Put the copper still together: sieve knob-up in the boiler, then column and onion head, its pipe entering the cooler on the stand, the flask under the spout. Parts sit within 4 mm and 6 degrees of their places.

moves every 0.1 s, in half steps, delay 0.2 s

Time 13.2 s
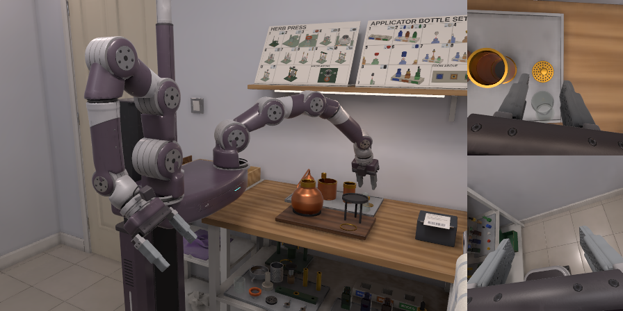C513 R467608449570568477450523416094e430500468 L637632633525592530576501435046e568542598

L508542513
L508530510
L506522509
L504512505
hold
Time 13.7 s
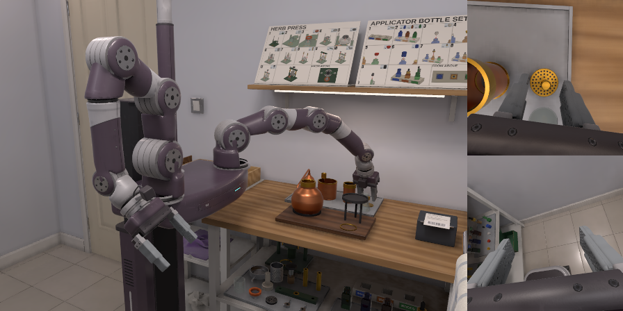C513 R468608449570568477450523416094e430500468 L640644637524592530577501436046e571554600

hold
L498498499
L498498499500500500462
hold
hold
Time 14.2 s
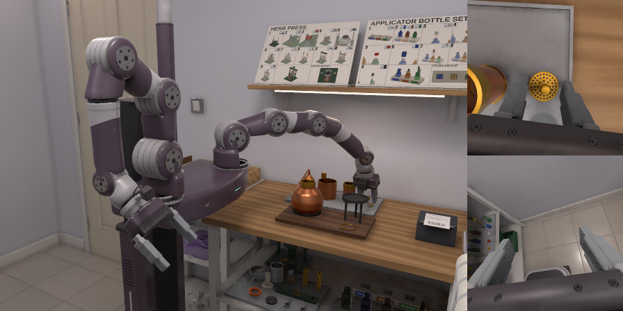C513 R467608449570568477450523416094e430500468 L641645637524592530577501436046e571555600

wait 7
L498496499
hold
hold
L497476498
L497454498
L495426497
L492406494
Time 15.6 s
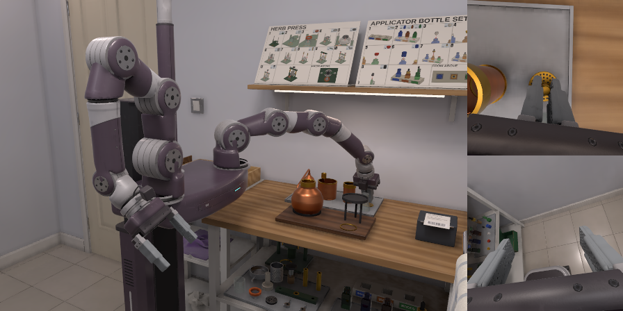C513 R468608449570568477450523416094e430500468 L641642637525592530577501436013e570551600

L483396486
L472398473500502500500
L454416458
L437438444499504502500
L424464434499506502500
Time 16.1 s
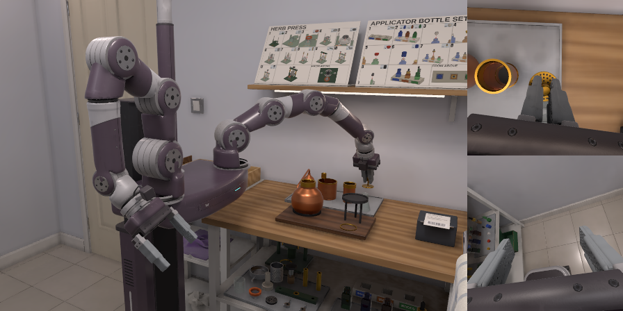C513 R468608449570568477450523416094e430500468 L637619633526592531576500435013e563528596

L418482428499508502500
L414496428499512502500
Re498500499 L412502431500514503500e445458467
Re497500498 L411502432500516503500e441464469
L409500434499520502500
